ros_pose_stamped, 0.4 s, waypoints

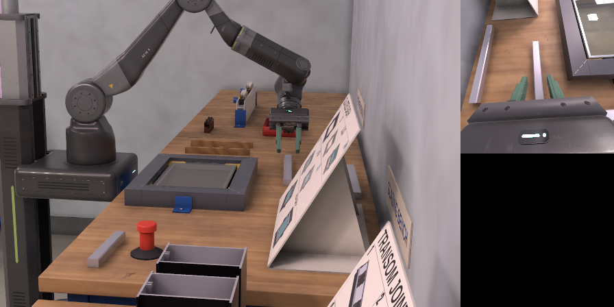R 646 -55 67, 4 -71 -71, -100 -5 0, 40. Base. Camera 731 -1943 495, -13 96 -23, 99 13 1
pose: {position: {x: 0.6456, y: -0.0548, z: 0.0674}, orientation: {x: 0.669, y: -0.637, z: 0.279, w: 0.262}}
gripper: {position: 0.0402}
base: {forward: 0.0000, left: 0.0000, turn_left: 0.000}

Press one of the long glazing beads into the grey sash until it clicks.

pose: {position: {x: 0.6454, y: -0.0633, z: 0.0309}, orientation: {x: 0.671, y: -0.634, z: 0.279, w: 0.265}}
base: {forward: -0.0001, left: 0.0000, turn_left: 0.000}
